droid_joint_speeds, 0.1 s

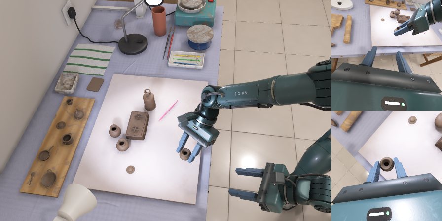R joints 120 -15 135 107 110 53 71, 527 -364 77, 56 9 -82, 17 -99 0, 38. L joints 127 -15 -142 96 -25 -22 -8, 484 -192 127, 43 -75 -50, -87 -50 -1, 55. Torso joints 267. Camera 777 -41 854, -31 -51 -80, -82 57 -6

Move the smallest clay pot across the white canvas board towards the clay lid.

[-0.09, -0.15, 0.25, -0.13, 0.11, -0.28, 0.10, 0.66, -0.01, 0.01, 0.00, -0.01, -0.01, 0.01, 0.00, 0.50, -0.003]
